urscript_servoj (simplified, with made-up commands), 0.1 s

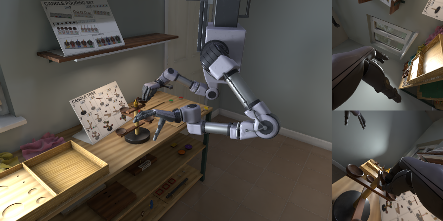R joints -9 9 127 64 -66 -54, 428 -112 235, 37 47 -81, 39 71 59, 0, tips 15 38 125, 21 51 125, 5 50 125, -12 43 55, -28 41 51. L joints -51 28 135 -74 -40 68, 314 364 309, 59 53 -61, -77 13 -62, 96, tips 15 12 123, 26 -105 124, 5 -106 125, -16 -106 122, -40 -102 103. Torso joints 561. Base. Camera 86 1252 851, 14 -89 -44, -99 -16 1
right: servoj([-0.1615, 0.1512, 2.2136, 1.1170, -1.1538, -0.9411])
right: rq_move(255)
right: set_thumb([0.015, 0.038, 0.125])
right: set_index([0.021, 0.051, 0.125])
right: set_middle([0.005, 0.050, 0.125])
right: set_ring([-0.012, 0.043, 0.055])
right: set_little([-0.028, 0.041, 0.051])
left: servoj([-0.8963, 0.4868, 2.3487, -1.2998, -0.6911, 1.1895])
left: rq_move(0)
left: set_thumb([0.015, 0.012, 0.123])
left: set_index([0.026, -0.105, 0.124])
left: set_middle([0.005, -0.106, 0.125])
left: set_ring([-0.016, -0.106, 0.122])
left: set_little([-0.040, -0.102, 0.103])
set_torso([0.561])
set_base([0.000, 0.000, 0.0000])

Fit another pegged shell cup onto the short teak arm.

right: servoj([-0.1557, 0.1461, 2.2252, 1.1013, -1.1716, -0.9216])
right: set_thumb([0.020, 0.071, 0.108])
right: set_index([0.020, 0.033, 0.117])
right: set_middle([0.005, 0.037, 0.117])
right: set_ring([-0.012, 0.042, 0.056])
right: set_little([-0.028, 0.040, 0.051])
left: servoj([-0.8970, 0.4879, 2.3503, -1.2985, -0.6922, 1.1883])
set_base([0.000, 0.000, 0.0002])
